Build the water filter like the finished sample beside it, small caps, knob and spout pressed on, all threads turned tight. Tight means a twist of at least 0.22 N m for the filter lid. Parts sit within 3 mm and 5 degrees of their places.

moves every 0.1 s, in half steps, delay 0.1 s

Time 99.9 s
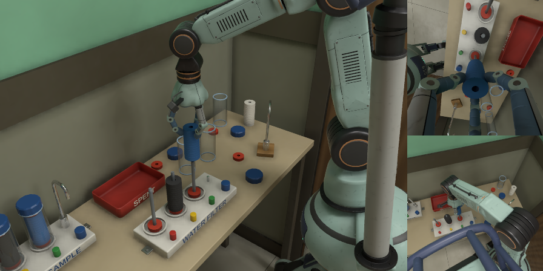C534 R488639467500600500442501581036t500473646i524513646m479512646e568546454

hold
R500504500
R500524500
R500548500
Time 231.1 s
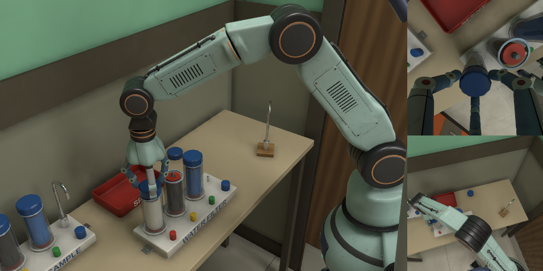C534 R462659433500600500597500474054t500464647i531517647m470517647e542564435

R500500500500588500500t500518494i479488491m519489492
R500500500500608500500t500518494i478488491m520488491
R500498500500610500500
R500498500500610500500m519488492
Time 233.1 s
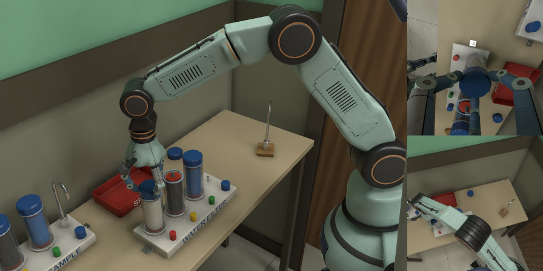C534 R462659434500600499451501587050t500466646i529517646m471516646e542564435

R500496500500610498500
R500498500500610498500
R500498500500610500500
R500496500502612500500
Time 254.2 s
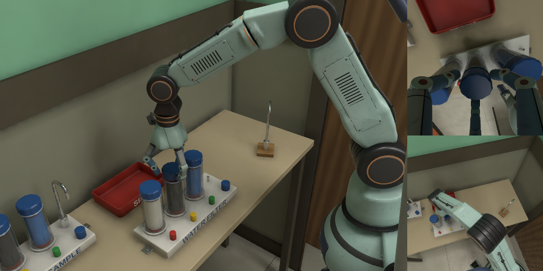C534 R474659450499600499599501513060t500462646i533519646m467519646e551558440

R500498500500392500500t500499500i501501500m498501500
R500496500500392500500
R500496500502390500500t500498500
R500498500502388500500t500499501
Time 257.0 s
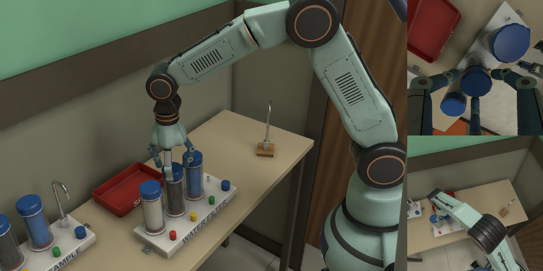C534 R474658450500600500590500456064t500460647i534520646m465520646e552558440

hold
hold
R500500500500502500500t500505500i496498500m504498500
R500500500500504500500
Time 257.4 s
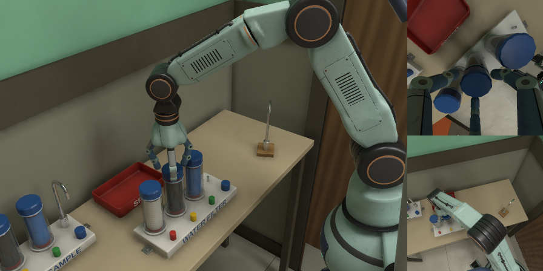C534 R474658450500600500594500466064t500460647i534520646m465520646e552558440

Rt500505500
R500500500500502500500t500505500i500500501m504498500
R500500500500506500500t500505500m504498500
R500500500500514500500t500505500m499500500
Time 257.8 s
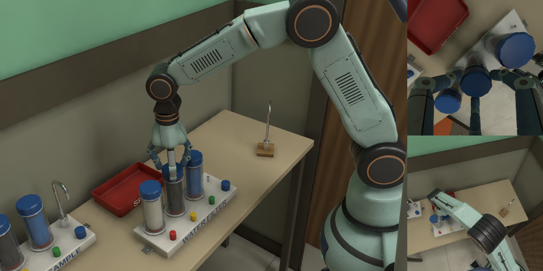C534 R474658450500600500593500464056t500465647i532518646m469518646e552558440

R500500500500550500500t500504499i495497499m504497499
R500500500500588500500t500510497i486492496m512492496
R502502500500606500500t500516494i478488492m520488492
R500500498500612500500t500517493i478488491m520488492
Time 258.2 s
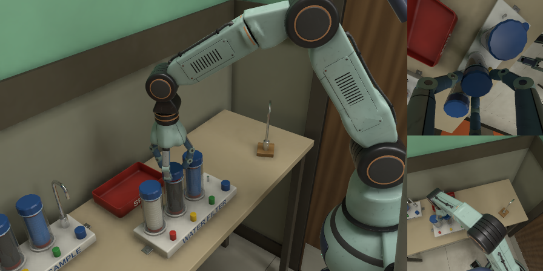C534 R474658450500600500575500434053t500468647i532518647m470517646e552558440

R500500498500612500500t500516494m519489493
R500498498500610500500i479490492m519490493
R500498498500610500500
R499498498500610500500
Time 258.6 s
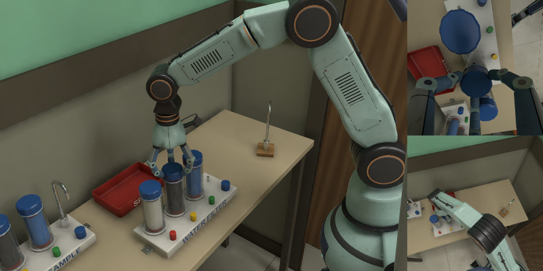C534 R474658451500600500501500400050t500468646i531516646m471516646e552558440

R499498498500610500500
R499498498500612500500
R499498498500612500500
R497498497500610500500
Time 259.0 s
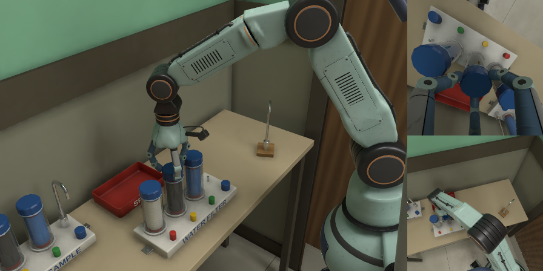C534 R475659451500600500427500432050t500468646i531516646m471516646e551558440

R497498497502612500500
R497498497502610500500
R497498497500610502500
R496498499500608502500
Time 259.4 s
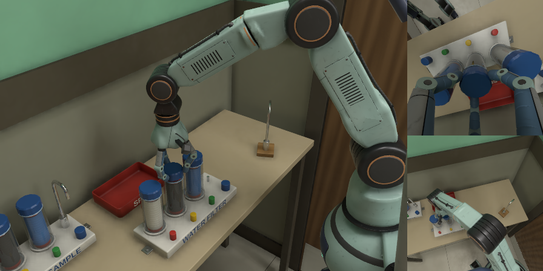C534 R475659450501600500400501508050t500468646i530516646m471515646e551558440

R496498499500612502500
R494498499500610500500
R496498499500612500500
R496498501500612500500t500517494i481490494m520492493
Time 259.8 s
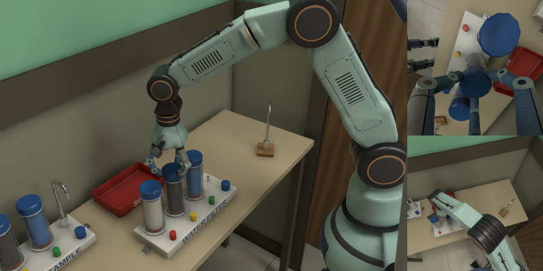C534 R475659450501600500437501578050t500468646i530516646m470515646e551558440

R496496501500612502500
R496498501501610502500
R496498501502610500500
R496498501500610500500
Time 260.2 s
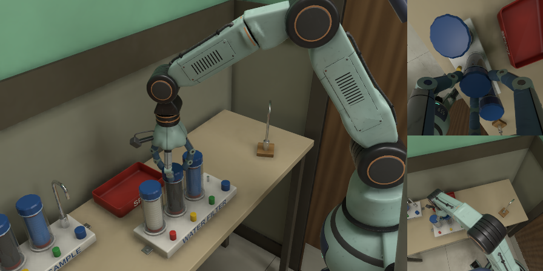C534 R475659450500600500516500599050t500468646i530517646m470516646e552558440

R498498501500612502500
R498498501500612502500
R498498501500610500500
R500498502500604500500i481489492m521491492
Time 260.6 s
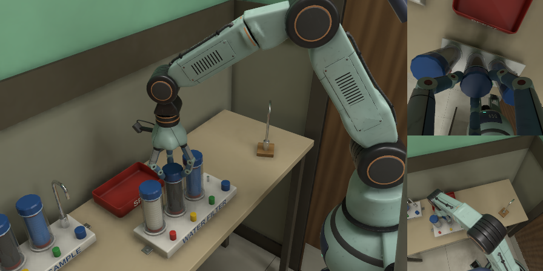C534 R474659450500600500583500555050t500469646i530517646m471516646e552558440

R500498502500564500500
R500498502500524500500
hold
hold
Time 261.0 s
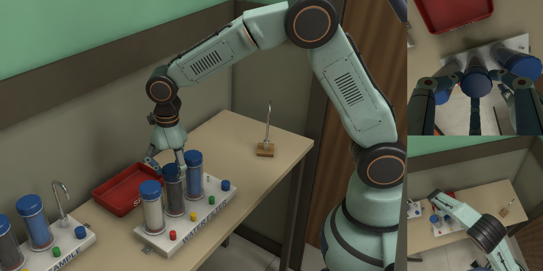C534 R474659450500600500600500508050t500469646i531517646m471517646e551558440

Rt500512496i485492495m515493495
R500496502500500502500t500504499i495497499m505497499
Rt500499500i501500500m499500500
R501498502500498500500t500497500i503501500m498501500
R502498500500494500500t500495500i504502500m496502500
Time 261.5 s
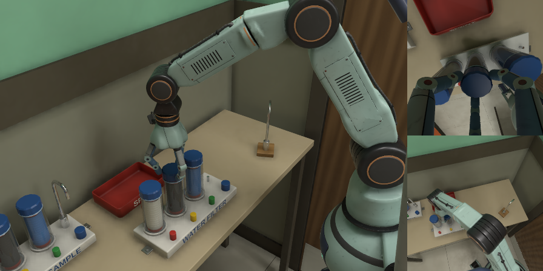C534 R474659450500600500600500508054t500467647i532518647m469518647e551558440

R500500500500486500500t500492500i505503500m495503500
R500500500500450500500i502502500m496503500
R500500500500410500500t500496500m498502500
R500500500500394500500t500499500
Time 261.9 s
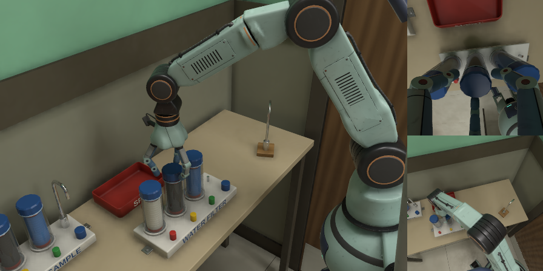C534 R474659450500600500594500535065t500459647i536520647m465520647e552558440

R500500500500390500500
R500500500500388500500
R500500500500390500500
R500500500500388500500
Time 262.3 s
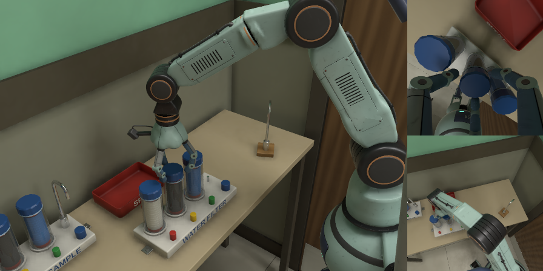C534 R474659450500600500538500593066t500459647i536520647m465521647e552558440

R500500500500388500500
R500500500500390500500
R500500500500390500500m500499500
R500500500500390500500
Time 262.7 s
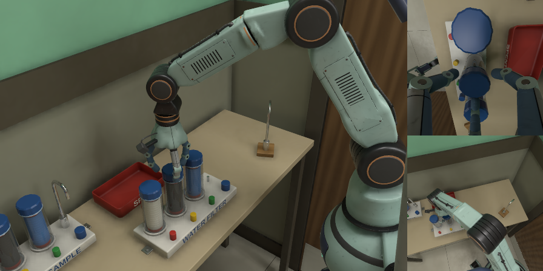C534 R474659450500600500457500590066t500459647i536520647m465521647e551558440

R500500500500388500500
R500500500500390500500
R500500500500390498500
R500500500500390498500
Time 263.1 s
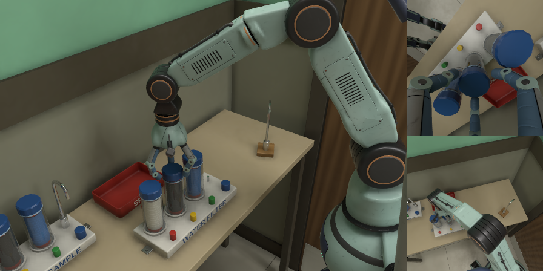C534 R474659450500600500404500529066t500459647i536520647m464520647e552558440

R500500500500390500500
R500500500500390500500
R500500500500388500500
R500500500500388500500
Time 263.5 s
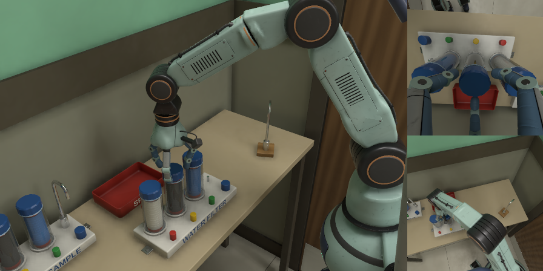C534 R474659450500600500414500449066t500459647i536520647m464520647e551558440

R500500500500390500500
R500500500500390500500
R500500500500388500500
R500500500500388500500
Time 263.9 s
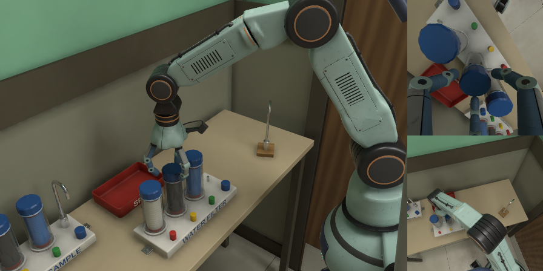C534 R474659450500600500490500400066t500459647i536520647m464520647e551558440

R500500500500390500500
R500500500500388500500
R500500500500390500500
R500500500500390500500
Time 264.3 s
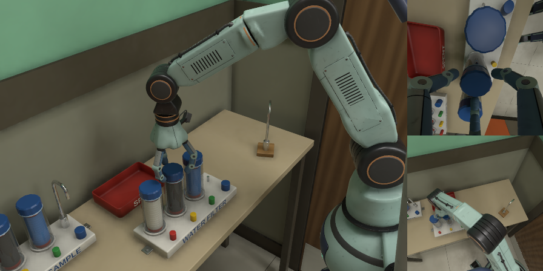C534 R474659450500600500567500426066t500459647i536520647m464520647e551558440

R500500500500396500500
R500500500500434500500
hold
hold
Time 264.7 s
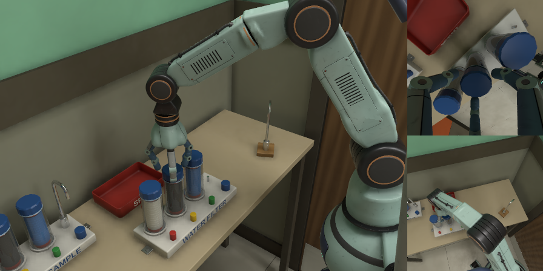C534 R474659450500600500594500466066t500459647i536520647m464520647e551558440

hold
Rt500505500i496498500m504498500
hold
R500500500500502500500t500505500i496498500m504498500
R500500500500504500500t500505500i496498500m504498500
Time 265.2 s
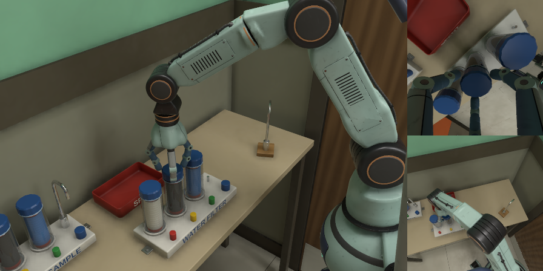C534 R474659450500600500594500466059t500463647i533519647m467518647e551558440

R500500500500506500500t500505500i496498500m504498500
R500500500500514500500t500505500i500500499m504498500
R500500500500550500500t500503499i495498499m504498499
R500500500500588500500t500509497i487493496m512493496
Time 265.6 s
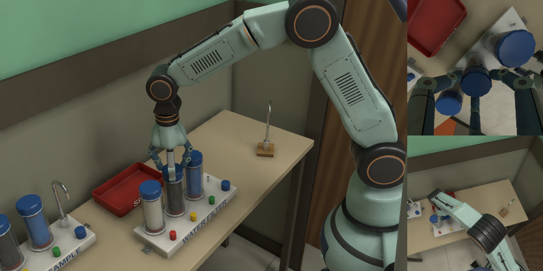C534 R474659450500600500590500456054t500467647i532518647m470518647e551558440

R500500500500608500500t500515494i478488492m519488492
R500500498500612500500t500516494i477488491m520487491
R500500498500610500500m520488492
R500498498500610500500
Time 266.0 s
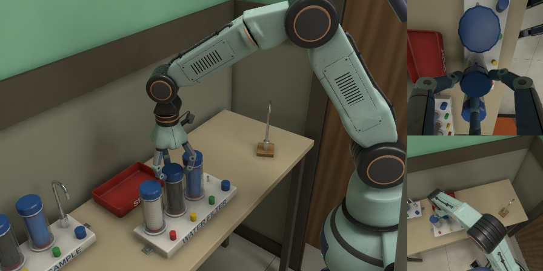C534 R474659450500600500532500405051t500467646i531516646m471516646e551558440

R499498498500610500500i478490492
R499498498500612500500
R499496498500612500500
R499496498500612500500
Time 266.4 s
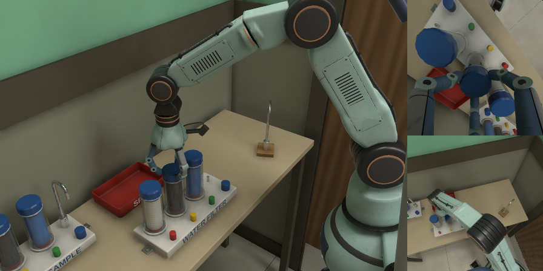C534 R475659450500600500452500412051t500467646i531516646m471515646e551558440

R499498498502610500500
R498498500502610500500
R496496499500610502500
R496496499500610502500
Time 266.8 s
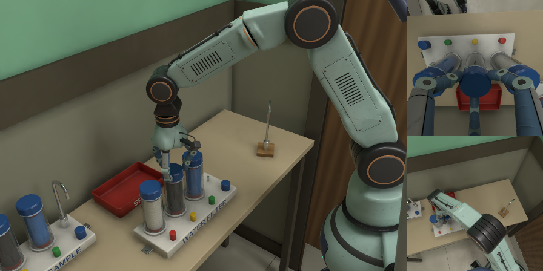C534 R475659450501600500403501476051t500467646i530516646m471515646e551558440

R496496499500612502500
R496498499500612500500t500517494m520491492
R496498499500610500500
R496496499500612502500
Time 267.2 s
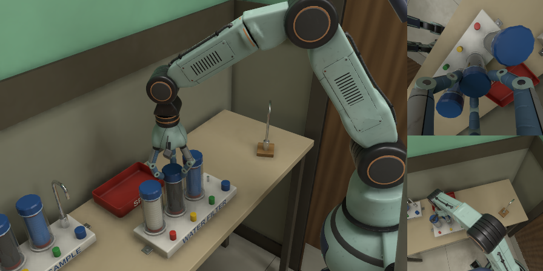C534 R475659450501600500416501555050t500467646i529516646m470515646e551558440

R498496500500612502500
R498496500500610500500i481490493m522491492
R496496501500610500500
R498496501502610500500
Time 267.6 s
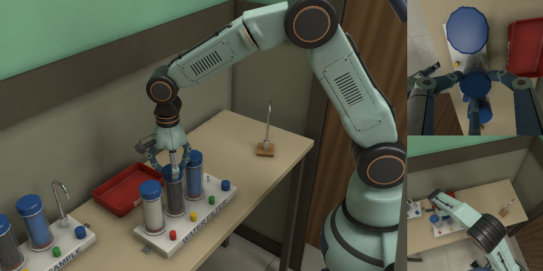C534 R475660450501600499484501599051t500467646i529517646m470516646e551558440

R498496501501612502500
R498496501500610502500
R498496501500612500500
R498498501500612500500
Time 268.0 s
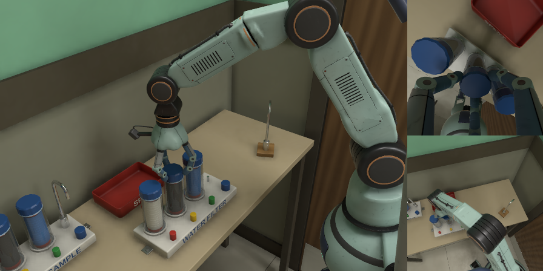C534 R475660450500600499562501579051t500468646i530517646m470516646e551558440

R498498501502612500500
R500496502502604500500
R500496500500564500500
R500496500500524502500
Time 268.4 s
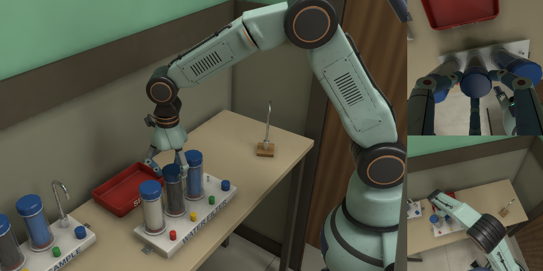C534 R474660450500600500599500514050t500468646i530517646m471517646e551558440

hold
hold
Rt500515495i479489492
hold
R500494500
R500492500
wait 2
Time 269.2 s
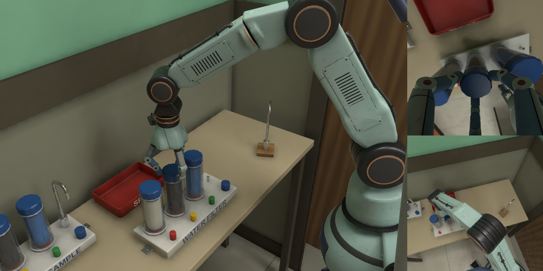C534 R474659450499600500600501509051t500468646i530517647m471517646e551558440

hold
Rt500508498i489494497m511494497
R500494500500502500500t500499500i499500500m501500500
Rt500498500i502501500m498501500
R500496500500498500500t500496500i503502500m497502500
R500498500500494500500t500494500i504502499m496502499
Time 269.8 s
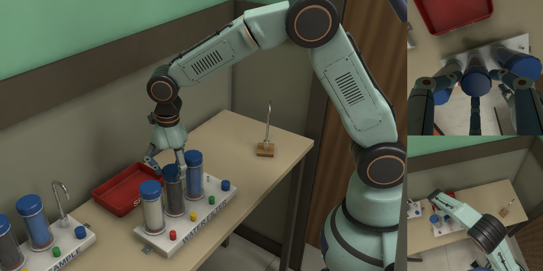C534 R474659450499600500600501509056t500466646i532519647m468519647e552558440

R500500500500486498500t500494500m496502499
R500502500500450498500
R500502500500410500500m499500500
R502502500500392500500
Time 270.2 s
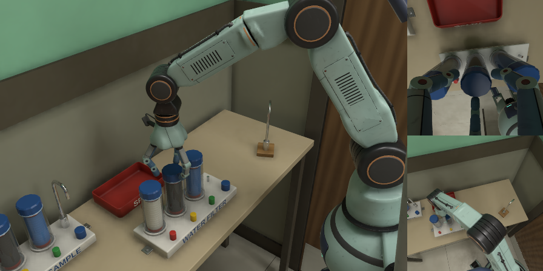C534 R474659450500600500594500535065t500460646i535520646m465521646e551558440

R502500500500388500500
R500500500500388500500
R500500500500390500500i499500500
R500500500500390498500
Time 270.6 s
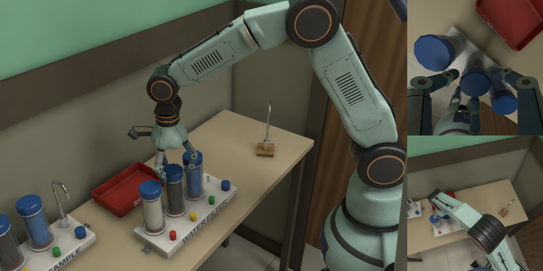C534 R474659450500600500537500593065t500460646i536520646m465520646e552558440

R500500500500390498500
R500502500500388500500
R500500500500388500500
R500500500500388500500
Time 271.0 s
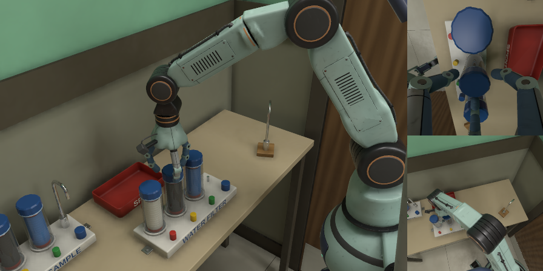C534 R474659450500600500456500590065t500460646i535520646m465520646e551558440

R500500500500390500500
R500500500500390498500
R500500500500388498500
R500500500500388500500
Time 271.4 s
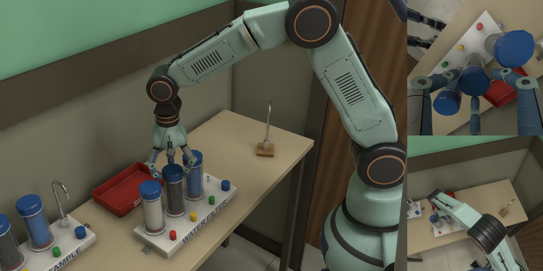C534 R474659450500600500404500528065t500460646i535520646m465520646e551558440

R500500500500388500500
R500500500500388500500
R500500500500388500500
R500500500500390498500
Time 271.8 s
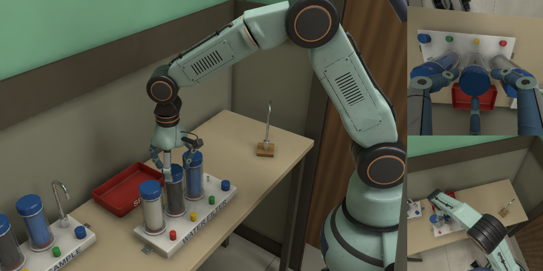C534 R474659450500600500415500447065t500460646i535520646m465520646e551558440

R500500500500390498500
R500500500500390500500
R500500500500396500500
R500500500500434500500
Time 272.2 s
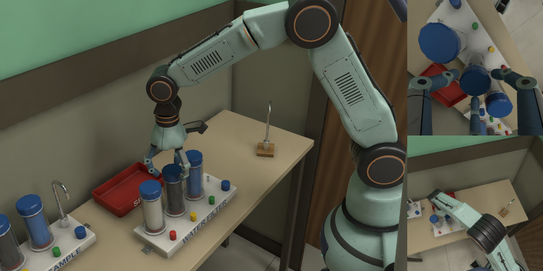C534 R474659450500600500482500402065t500460646i535520646m465520646e551558440

R500500500500478500500
hold
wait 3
R498502500
R498504500
